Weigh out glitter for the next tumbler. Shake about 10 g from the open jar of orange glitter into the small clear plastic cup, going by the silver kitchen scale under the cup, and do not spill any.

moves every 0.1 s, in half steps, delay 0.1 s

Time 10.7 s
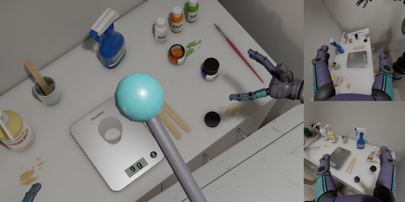C569 R540711339416535542543494590083t500450596i508549597m492549597e616729302 L454697272558539571557544430083t500550596i508451597m492451597e439703192

hold
R500504500 L500504500
R500516500e500516500 L500516500e500516500
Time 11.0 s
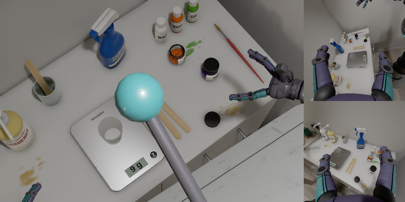C569 R540711339416535542543494590083t500450596i508549597m492549597e616729301 L454697272558539571557544430083t500550596i508451597m492451597e439704192

R500532500e500534500 L500532500e500534500
R500546500e501544498 L500546500e500544500
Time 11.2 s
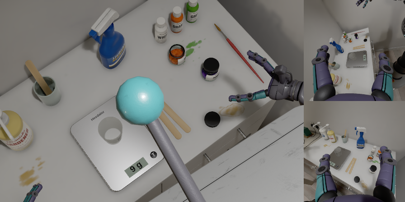C569 R540715339416535542543494590083t500450596i508549597m492549597e616732301 L454701272558539571557544430083t500550596i508451597m492451597e439707192

R500552500e502548497 L500552500e499548497
R500548500e501546498 L501548498e499546497
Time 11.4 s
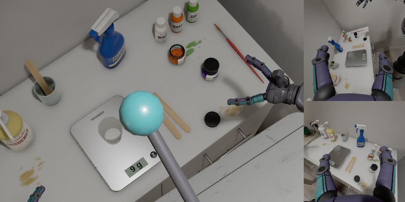C569 R540720339416535542543494590083t500450596i508549597m492549597e617737301 L454706272558539571557543430083t500550596i508451597m492451597e439712192

R500540500e500542500 L500540500e500542500
R500538500e500540500 L500538500e500540500
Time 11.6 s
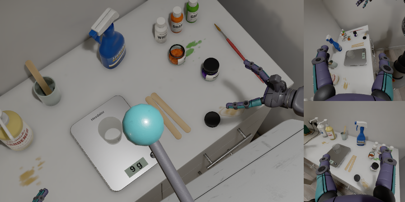C569 R540725339416535542543494590083t500450596i508549597m492549597e617742301 L454711272558539572557544430083t500550596i508451597m492451597e439717192

R501538498e500540500 L500538500e500538500
R501538498e500538500 L500538500e500538500
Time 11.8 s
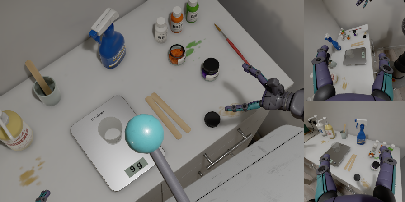C569 R540729339416535542543494590083t500450596i508549597m492549597e617746301 L454715272558539571557543430083t500550596i508451597m492451597e439721192

R500534500e499538502 L500534500e500538500
R500526500e499532506 L500526500e501532503
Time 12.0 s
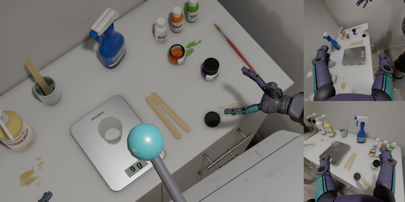C569 R540733339416535542543494590083t500450596i508549597m492549597e617751301 L454719272558539572557544430083t500550596i508451597m492451597e439725192

R500512500e500518504 Le501518503
hold
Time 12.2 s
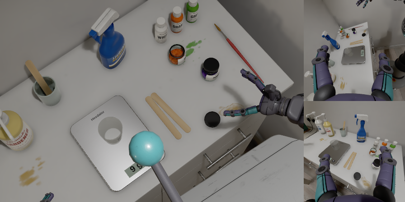C569 R540735339416535542543494590083t500450596i508549597m492549597e616753302 L454721272558539572557543430083t500550596i508451597m492451597e439728192

hold
hold
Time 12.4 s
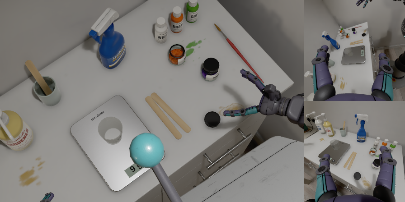C569 R540735339416535542543494590083t500450596i508549597m492549597e616753302 L454720272558539572557544430083t500550596i508451597m492451597e439727192

hold
R486518510498508499500t500502500i500499500m500499500
R472536522495518497500t500505500i500495500m500495500
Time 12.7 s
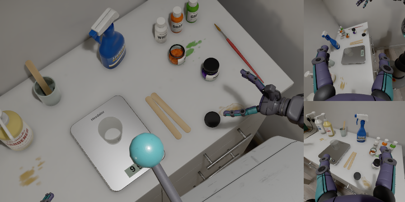C569 R540735339417535543543494590083t500450596i508549597m492549597e616752302 L454721272558539571557544430083t500550596i508451597m492451597e439728192

R460552534492526497500
R451564540492532497500t500504500i500496500m500496500
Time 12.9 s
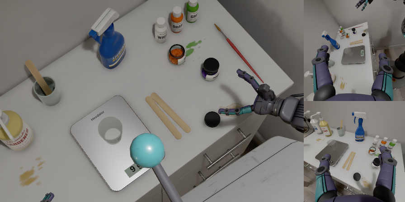C569 R536740342421537548550496586081t500454596i508546597m492546597e615749304 L454721272558539571557543430083t500550596i508451597m492451597e439728192

R445572546490538496500t500504501i500497501m500497501
R443576549489544495500t500517502i500487502m500487502
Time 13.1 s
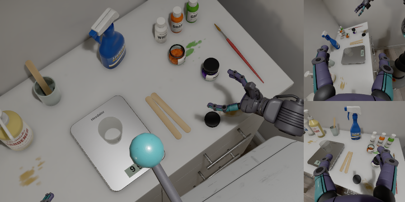C569 R531747347428540556561498579077t500456596i508544597m492544597e612744309 L454721272558539571557544430083t500550596i508451597m492451597e439728192

R448572550489546495500t500501500i500499500m500499500
R453564548490544496500t500507501i500494501m500494501e413462564
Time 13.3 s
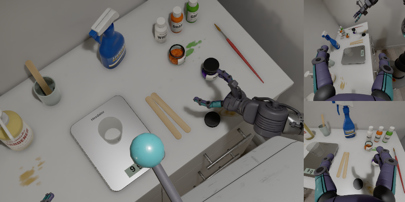C569 R525756353439544565573500568063t500463598i508538598m492538598e603737317 L454721272558539571557543430083t500550596i508451597m492451597e439728192

R461554544492540497500t500492498i500505498m500505498e421508554
R469544535492534497500e436540542
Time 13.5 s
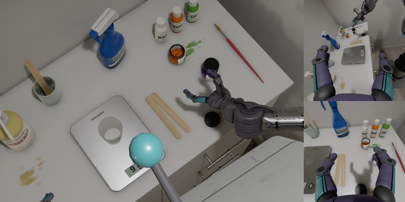C569 R520762358450547573583500556063t500463598i508538598m492538598e594737323 L454721272558539571557543430083t500550596i508451597m492451597e439728192

R475540532492532497500t500494498e442552532
R476540535490534496500e437558525 Le499504502
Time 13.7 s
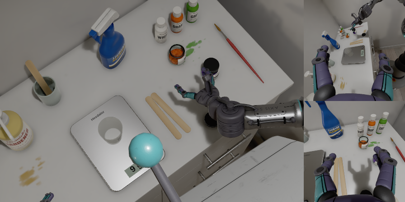C569 R517767362460550577589501546071t500458597i508541597m492541597e588742326 L454721272558539571557544430083t500550596i508451597m492451597e439728192

R477542537489538495500e433560520
R479540537489538495500e433552512
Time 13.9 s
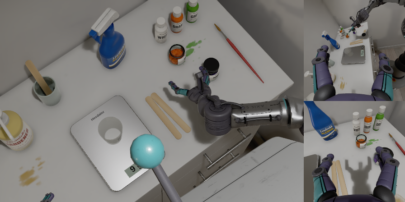C569 R514771366471553579594501534073t500457596i508542597m492542597e581749328 L454720272558539571557543430083t500550596i508451597m492451597e439728192

R484534533490536496500e439540507
R491528530494528499500e451528502
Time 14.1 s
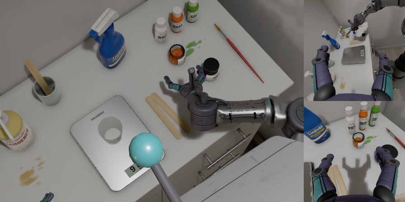C569 R513776369483557580598501520074t500457596i508542597m492542597e574753329 L454721272558539571557543430083t500550596i508451597m492451597e439728192

R492524528497516498500
R496516521498508499500
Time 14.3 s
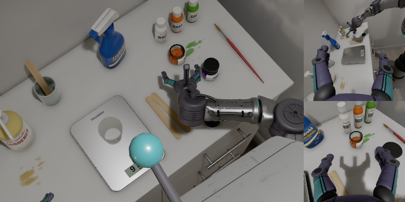C569 R512779373491559580599500511074t500457596i508542597m492542597e570755329 L454721272558539571557543430083t500550596i508451597m492451597e439728192

R499508509
L501500498
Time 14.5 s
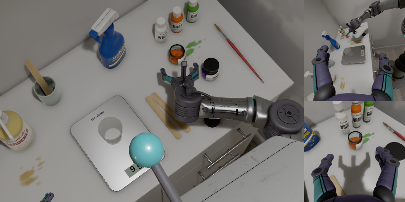C569 R511780375493559580600500508074t500457596i508542597m492542597e569756329 L454721272558539571557543430083t500550596i508451597m492451597e439728192

hold
Rt500501500i500499500m500499500
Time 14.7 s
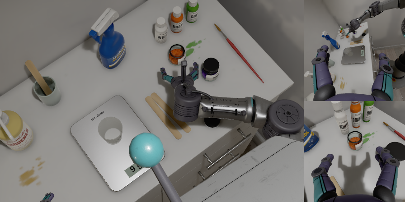C569 R511780375493559580600500509074t500457596i508542597m492542597e569756329 L454721272558539571557543430083t500550596i508451597m492451597e439728192

R499508513t500506500i500496500m500496500
R498524534t500507501i500496501m500496501
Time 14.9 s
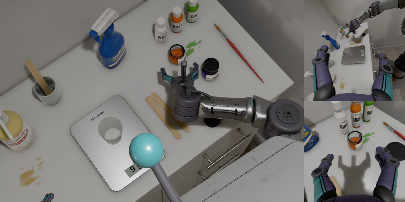C569 R511781375493559580600500509073t500458596i508541597m492541597e569756329 L454721272558539571557543430083t500550596i508451597m492451597e439728192

R498536548t500521500i500484501m500484501
R498540553t500501500i500497500m500497500
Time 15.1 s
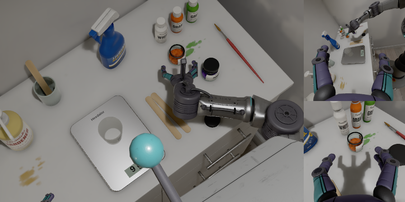C569 R511784379493559580600500509065t500463596i508538597m492538597e567757329 L454721272558539571557543430083t500550596i508451597m492451597e439728192

R498536548t500502500i500495500m500495500
R498530541t500492499i500505499m500505499
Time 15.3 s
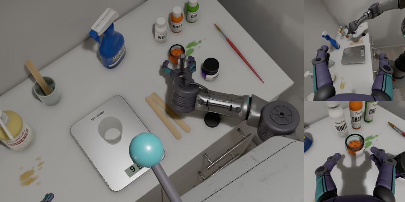C569 R511788385493559580600500509052t500469597i508532597m492532597e564758329 L454721272558539571557543430083t500550596i508451597m492451597e439728192

R499524532
R498518525
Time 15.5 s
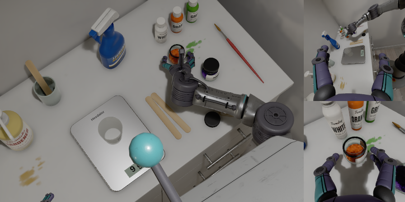C569 R510791389493559580600500509057t500465596i508534597m492534597e561759328 L454721272558539571557543430083t500550596i508451597m492451597e439728192

R499512516
hold
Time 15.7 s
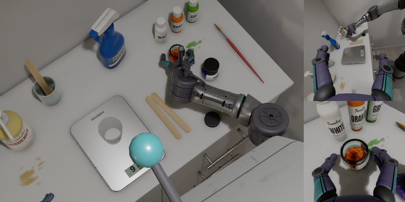C569 R510793392493559580600500509062t500463596i508536597m492536597e560759328 L454721272558539571557543430083t500550596i508451597m492451597e439728192

hold
Rt500501500i500499500m500499500
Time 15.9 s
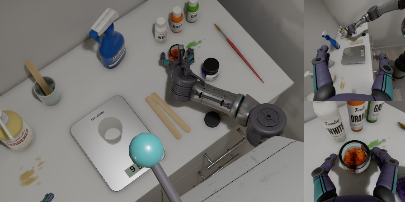C569 R510793392493559580600500509061t500464596i508536597m492536597e560759328 L454721272558539571557543430083t500550596i508451597m492451597e439728192

Rt500507500i500496500m500496500
Ri500495500m500495500
Rt500504500i500495500m500495500
Ri500495500m500495500
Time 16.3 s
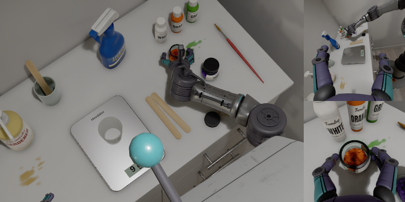C569 R510793392493559580600500509052t500469596i508532597m492532597e560759328 L454721272558539571557543430083t500550596i508451597m492451597e439728192

Ri500495500m500495500
Rt500501500i500495500m500495500
Rt500502500i500495500m500495500
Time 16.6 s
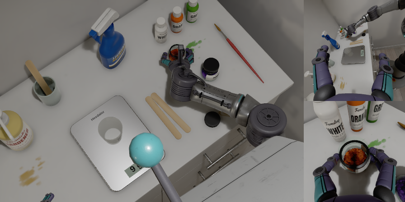C569 R510793392493559580600500509049t500469596i508529597m492529597e560759328 L454721272558539571557543430083t500550596i508451597m492451597e439728192

Rt500503500i500495500m500495500
Rt500501500i500495500m500495500
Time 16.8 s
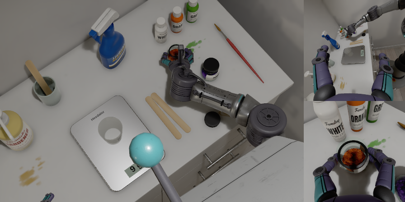C569 R510793392493559580600500509046t500469596i508526597m492527597e560759328 L454721272558539571557543430083t500550596i508451597m492451597e439728192

Rt500499500i500495500m500501500
Rt500505500i500498500m500497500
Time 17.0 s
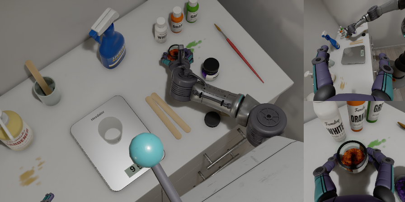C569 R510793392493559580600500509046t500468596i508524597m492526597e560759328 L454721272558539571557543430083t500550596i508451597m492451597e439728192

Rt500512499i500495499m500494499
Rt500518497i500491498m500489498
Rt500516498i500490498m500488498
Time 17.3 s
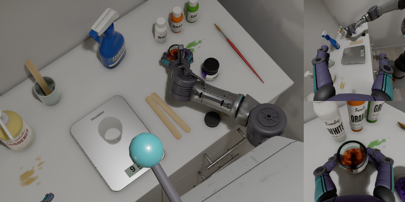C569 R510793392493559580600500509043t500471596i508524597m492526597e560759328 L454721272558539571557543430083t500550596i508451597m492451597e439728192

R500482500498500499500t500516498i500488498m500487498
R498458499497498498500
